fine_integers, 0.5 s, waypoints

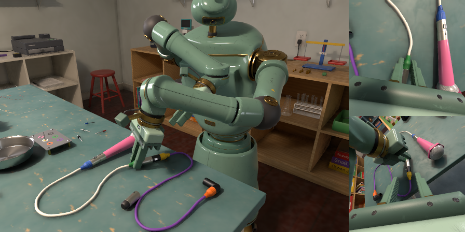R 559 146 95, 84 -8 -54, -31 -89 -34, 40. L 705 125 18, 23 -23 -95, -37 -92 13, 17. Camera 1083 609 412, -68 -62 -39, -67 74 0
55883,14572,9520,-25412,6730,-14174,4000,70462,12468,1812,28820,-5251,4083,1708

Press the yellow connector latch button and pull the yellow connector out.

59353,14506,6911,-25326,6604,-14218,4000,70712,12365,2453,28454,-4507,3642,0
